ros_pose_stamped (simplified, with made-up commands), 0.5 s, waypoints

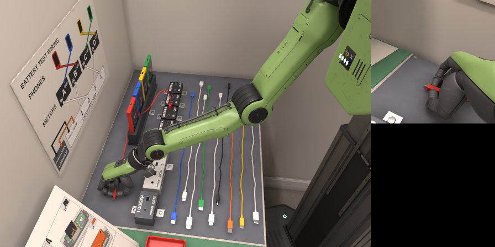R 650 -96 0, 19 27 -94, 96 -26 12, 0, tips 18 36 106, 20 54 108, 6 44 63, -10 42 56. Base. Camera 526 412 824, -13 -68 -73, -98 18 0
pose: {position: {x: 0.6501, y: -0.0957, z: -0.0004}, orientation: {x: -0.778, y: -0.605, z: -0.162, w: 0.049}}
gripper: {position: 0.0000}
thumb: {thumb_x: 0.0181, thumb_y: 0.0357, thumb_z: 0.1061}
index: {index_x: 0.0199, index_y: 0.0544, index_z: 0.1080}
middle: {middle_x: 0.0064, middle_y: 0.0445, middle_z: 0.0632}
ring: {ring_x: -0.0100, ring_y: 0.0421, ring_z: 0.0561}
base: {forward: 0.0000, left: 0.0000, turn_left: 0.000}

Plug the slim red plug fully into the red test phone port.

pose: {position: {x: 0.6485, y: -0.0892, z: -0.0018}, orientation: {x: -0.776, y: -0.607, z: -0.163, w: 0.051}}
thumb: {thumb_x: 0.0177, thumb_y: 0.0408, thumb_z: 0.1031}
index: {index_x: 0.0199, index_y: 0.0494, index_z: 0.1050}
middle: {middle_x: 0.0064, middle_y: 0.0445, middle_z: 0.0631}
ring: {ring_x: -0.0099, ring_y: 0.0421, ring_z: 0.0560}
base: {forward: 0.0001, left: 0.0000, turn_left: 0.000}
